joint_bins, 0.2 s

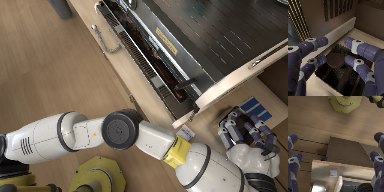R joints 143 10 -90 95 -37 93 141, 377 61 223, 1 1 -100, -59 81 0, 202, tips 29 -117 235, 29 116 235, -29 116 235, -29 -116 235. L joints 106 4 -110 51 -130 105 11, 1012 335 67, 39 82 -41, 90 -43 0, 41, tips 29 34 234, 29 -33 235, -29 -39 236, -29 39 236. Torso joints 511. Camera 585 271 697, 2 36 -93, 99 -14 -3

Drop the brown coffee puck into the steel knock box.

128 128 128 128 128 128 128 255 128 128 128 128 128 128 128 128 128 128 128 128 128 128 128 128 128 128 127 53 128 128 128 128 128 128 128 130 128 128 126 127 128
